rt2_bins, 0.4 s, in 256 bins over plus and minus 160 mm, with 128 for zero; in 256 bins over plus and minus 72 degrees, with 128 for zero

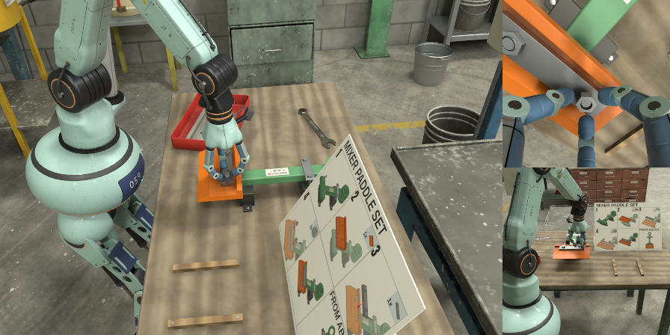R 391 -100 124, 1 1 -100, 51 -86 0, 29, tips 0 -23 146, 19 11 146, -20 11 147. Base. Camera 683 -880 783, -22 75 -62, 97 24 -4

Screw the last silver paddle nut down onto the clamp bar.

0 128 128 128 127 128 208 203 128 128 128 128 128 128 128 128 128 128 128 128
